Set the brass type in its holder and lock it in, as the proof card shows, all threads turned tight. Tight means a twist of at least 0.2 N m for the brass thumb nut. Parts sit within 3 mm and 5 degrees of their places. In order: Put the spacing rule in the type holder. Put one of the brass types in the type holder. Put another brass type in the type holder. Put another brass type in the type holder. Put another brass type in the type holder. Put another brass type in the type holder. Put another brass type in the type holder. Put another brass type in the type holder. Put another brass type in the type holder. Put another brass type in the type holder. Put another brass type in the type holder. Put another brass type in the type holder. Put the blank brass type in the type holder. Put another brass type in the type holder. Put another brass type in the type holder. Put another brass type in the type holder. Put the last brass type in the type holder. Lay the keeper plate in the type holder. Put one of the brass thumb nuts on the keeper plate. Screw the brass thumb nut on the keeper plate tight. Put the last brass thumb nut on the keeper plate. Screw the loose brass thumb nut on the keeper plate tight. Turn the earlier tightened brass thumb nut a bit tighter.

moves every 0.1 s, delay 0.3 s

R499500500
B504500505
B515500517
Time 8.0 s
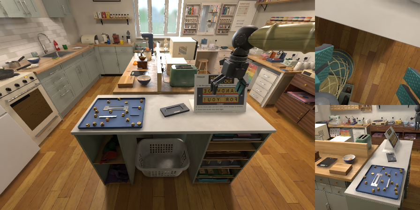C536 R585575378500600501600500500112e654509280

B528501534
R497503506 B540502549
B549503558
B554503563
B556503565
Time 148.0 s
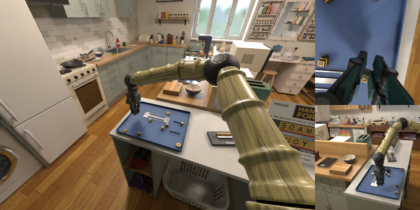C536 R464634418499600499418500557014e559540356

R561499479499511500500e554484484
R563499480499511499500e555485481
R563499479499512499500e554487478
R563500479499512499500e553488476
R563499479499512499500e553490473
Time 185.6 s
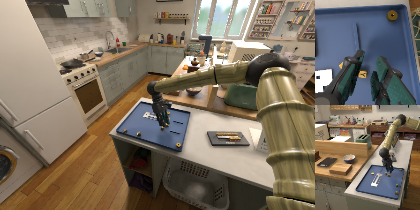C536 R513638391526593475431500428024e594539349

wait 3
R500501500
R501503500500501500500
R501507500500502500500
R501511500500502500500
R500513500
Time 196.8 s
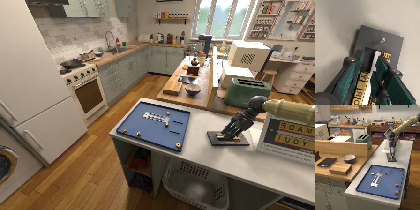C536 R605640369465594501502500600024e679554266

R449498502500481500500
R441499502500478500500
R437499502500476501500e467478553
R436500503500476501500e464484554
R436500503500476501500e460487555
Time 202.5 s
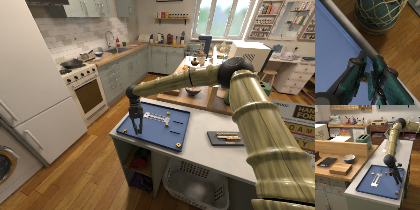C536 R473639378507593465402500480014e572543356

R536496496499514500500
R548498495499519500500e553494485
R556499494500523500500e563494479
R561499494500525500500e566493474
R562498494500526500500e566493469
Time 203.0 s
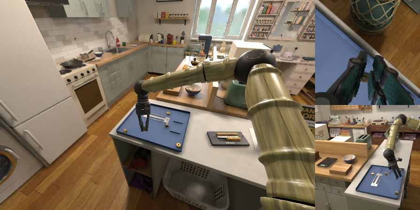C536 R485633377501593464400500497014e583537351

R562499494500525499500e563494465
R562500494499525499500e560496462
R562499495499525499500e558498459
R563499496500526499500e557500455
R563499496500525499500e554502452
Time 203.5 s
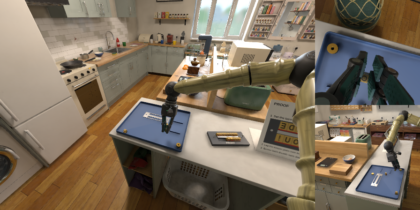C536 R518632373484593468410500543014e618533336

R562499496500525499500e551505450
R562499496500525499500
R561499496500524499500
R559499497500524499500
R554500497500522499500e534516453
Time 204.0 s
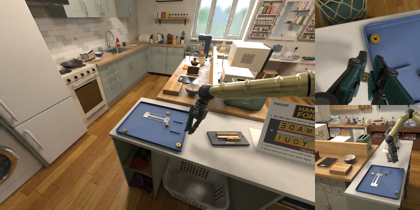C536 R553632371471593479440500580014e649534311

R548500498499519499500e528518459
R541500499499516499500e522516465
R535499499500513499500
R530498499500511499500
R525499499500510499500
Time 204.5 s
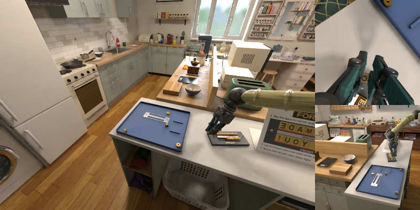C536 R582633369464593492477500597014e669542284

R520502499500508499500
R517505500500507499500
R513508500500505499500
R509512499500503499500
R505510500500502499500
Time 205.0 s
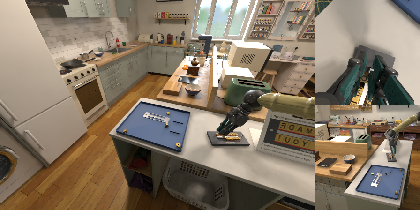C536 R597633368464593499497500600014e677549270

R502505500500502500500
R500502500
hold
hold
hold
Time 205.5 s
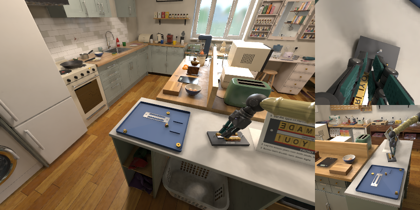C536 R600638368464593501502500600014e678552268

hold
hold
R499499499
hold
hold
R499499500
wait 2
R499501500500499499500
R499503500
R500505501
R500505500
R501504500
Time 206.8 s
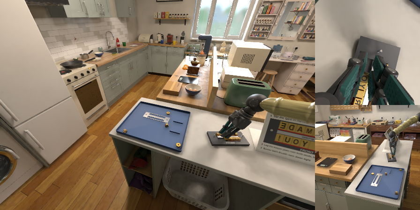C536 R600638368465594500502500600014e678552268

R501504501
R501503502
R500502502
R500502501
R501502501
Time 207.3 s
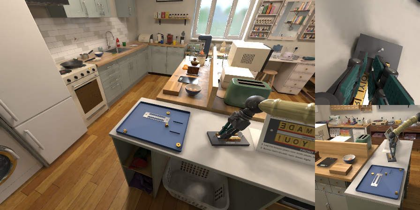C536 R601641369465594500501500600014e678552269

R501503501
R501504500
R500504500
R500504500
R500503500500500499500e501503500
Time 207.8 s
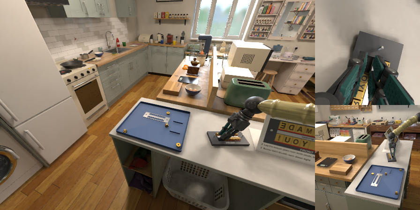C536 R601643369465594500501501600014e678552270

R499502500
hold
hold
R500501500500500500510
hold
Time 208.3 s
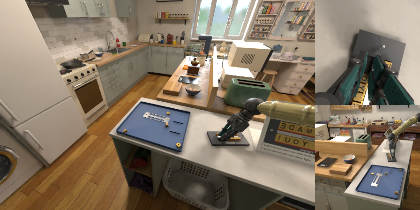C536 R602644369465594500501501600014e678553270

hold
R499499499
R499498499
R499496500
R499490500501500500500
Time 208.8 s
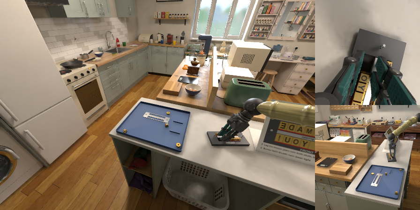C536 R602645369465594500501501600024e678553270

R499482500
R496479500500498500500
R491480500500496500500
R480485501500491501500
R467492501499484501500
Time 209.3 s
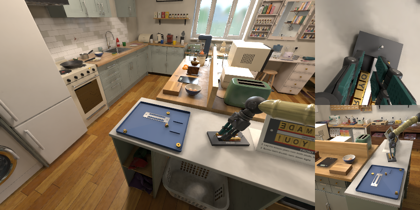C536 R601641369465594501502500600024e678553268

R454498502499477502500e478481543
R442500504499472503500e472481552
R437500503499470503500e466483557
R435499503499468503500e460485560
R435500504498468503500e456489560
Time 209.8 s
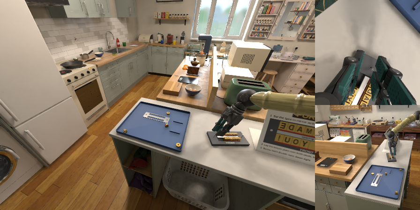C536 R588634370465593492478500597024e672545280

R436500505498468503500e452493559
R436500505498468503500e447497558
R436499505498468502500e443499555
R436499505498468502500e439501552
R436500506498468502500e435503549
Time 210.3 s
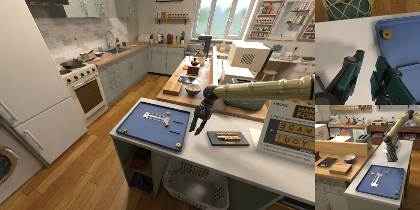C536 R554634372472591470427501568024e649537312

R437500507497469501500e432506545
R437500507497469501500e429507540
R437500508498468501500e425508535
R437500508498468500500e423509530
R437500508498469499500e421511525
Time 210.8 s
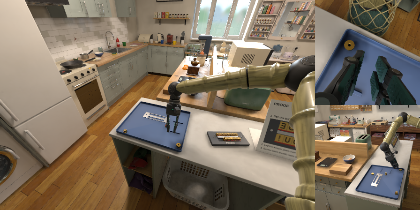C536 R519634376494589454401501514024e615538340

R437500509498469499500
R442500509498471499500
R447499508499474499500
R455500506500478499500e443510503
R462500506500481500500
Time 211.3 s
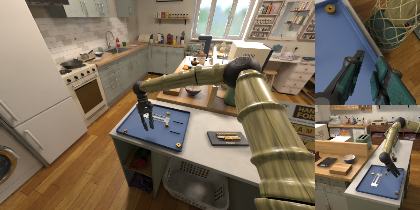C536 R485634380522586454410500456024e573544356

R468500506500483500500
R473500505500486499500
R477501504500489499500
R481502504500490499500
R486504503500492500500
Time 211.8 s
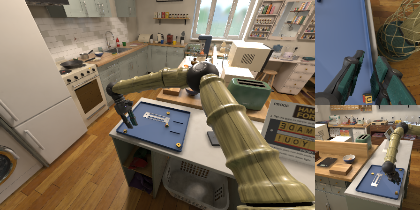C536 R461634384540585465435499424024e542548357

R490507502501495500500
R493508501501496500500
R495506501
R497503500500499500500
hold
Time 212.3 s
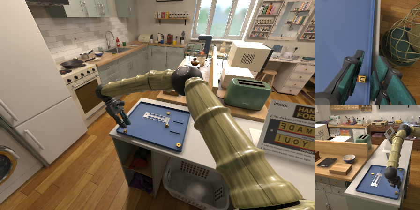C536 R452636386547584472449500414024e529551356

hold
hold
R500500500
hold
R501501500
hold
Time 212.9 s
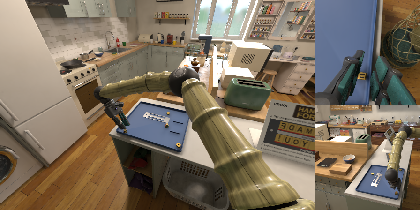C536 R450637386548584473451500413024e527552355

R500500500
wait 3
R501500500500501500500
R501502500500502500500
R501505501500502500500e502506502
R500508500e501508502
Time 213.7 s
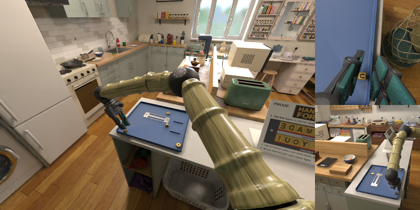C536 R450638386548584473451500413024e527552355

R500511500e500507501
R500511499e499507501
R500510499
R500507500
R500503500
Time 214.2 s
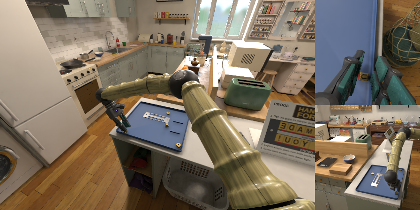C536 R451642386547584472449500414024e527555356

hold
R500500500500500500485
R500500500
hold
hold
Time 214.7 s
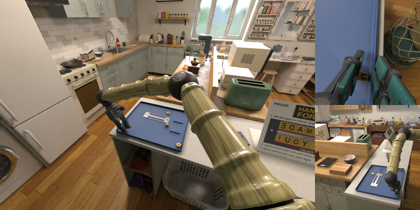C536 R451644386547584472449500414024e527556356

hold
R500501500500500500494
hold
hold
R500501499500500500510
R500501499500500500506
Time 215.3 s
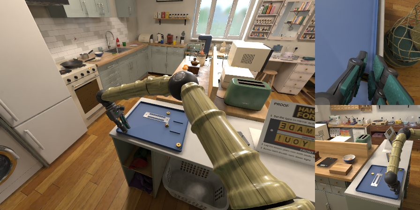C536 R451644386547584472449500414013e527556356

hold
hold
hold
hold
hold
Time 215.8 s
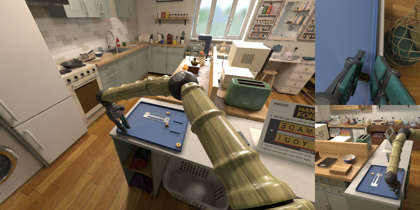C536 R451644386547584472449500414020e527557356

hold
hold
R501499500500501500489
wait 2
R499500500
hold
R500500500500500500495
hold
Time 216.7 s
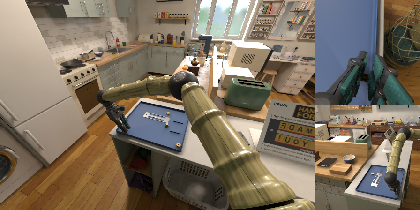C536 R451644386547584472448500415014e527556356

hold
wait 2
R500497500
R500494500
R500486500
R500478499
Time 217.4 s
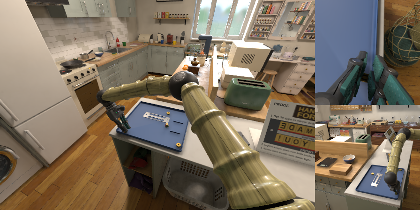C536 R451644386547584472448500415013e527557356

R501474499
R504476499500502500500e508488499
R514483498500507500500e519491502
R526491497500513500500e531491504
R541497494500521500500e549492506
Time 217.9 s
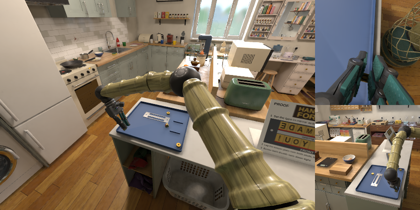C536 R451636386546584472448500414013e528551356

R553499492499527500500e565492505
R560499491499531500500e575492501
R564499490499533500500e582492496
R566499490499534500500e585492490
R566499490500534500500e585491483
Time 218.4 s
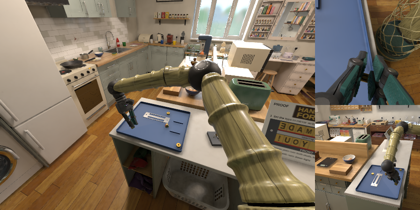C536 R468632383536584460426500433013e549546357

R566499491500534500500e585493477
R565499491499534500500e584493470
R565499492499534500500e581496465
R565499492500534499500e579498459
R565499492500534499500
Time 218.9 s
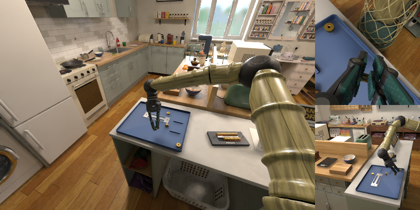C536 R502631378506584447401500488013e594541350

R565499493500533500500
R564499494500533500500
R564499494500533500500e564508439
R564499494500532500500e559512436
R562499494500531499500e552514436
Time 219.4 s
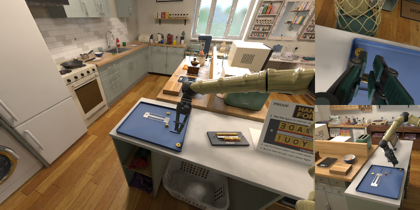C536 R537631374473584453413500550013e636540326

R555499495499528499500
R549499496500525499500
R542500496500521499500
R537499497500518499500
R531499498500516499500
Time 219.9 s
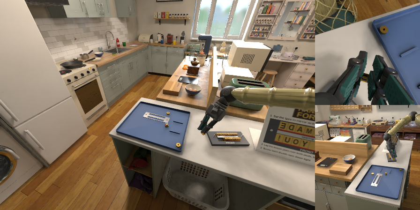C536 R571631371451584477457500590013e666546292

R526500498500514500500
R521502498500511500500
R517504499500508499500
R512508500500506499500
R509512499500505500500
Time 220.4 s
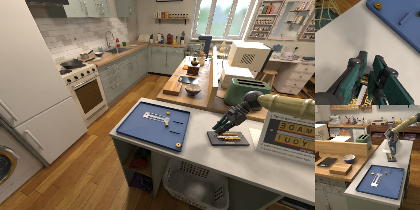C536 R591631369446584495490500599013e678554270

R506511499500503500500e503511495
R504506499500502500500
R501502500
R499500500
hold
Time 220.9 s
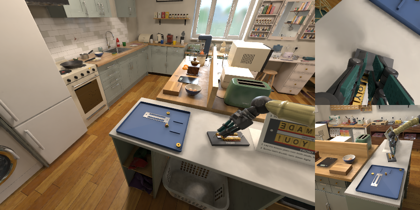C536 R597636368446584501501500600013e681560264

hold
hold
R499501500
R499503500501499500500
R499504500
R500505500
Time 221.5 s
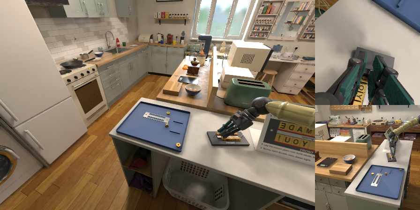C536 R598637368446584501502500600013e681561263

R501505500
R501504500
R500503501
R500503502
R500502501
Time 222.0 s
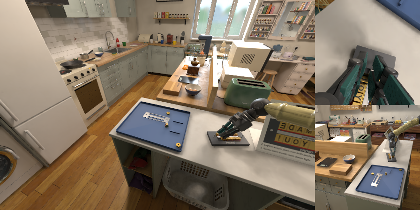C536 R598639369445584501501499600013e681561264

R501501500
R501502500
R501504500
R500504500
R500504500
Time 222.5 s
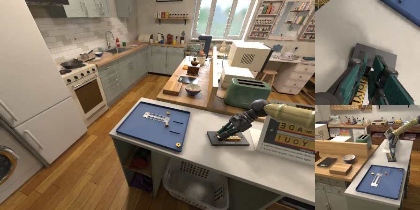C536 R599641369445584501501499600013e681561264

R500503500
R500502500
hold
hold
R500501500500500500510
